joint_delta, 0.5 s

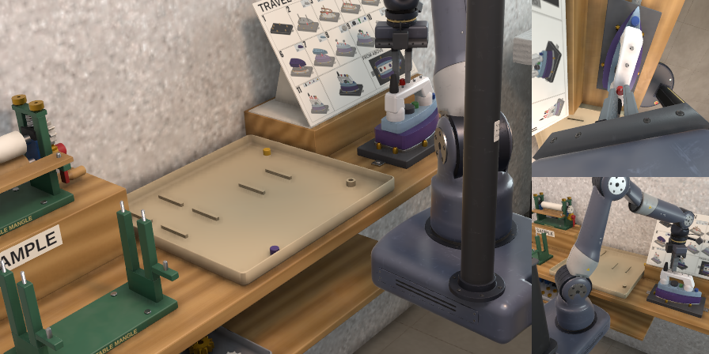R joints 35 27 83 0 70 20, 424 -254 175, -1 0 -100, -82 -57 0, 13. Torso joints 512. Base. Camera -758 1189 850, 68 -59 -44, -68 -73 -8

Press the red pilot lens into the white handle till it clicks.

R500503511500483500487 B500500500
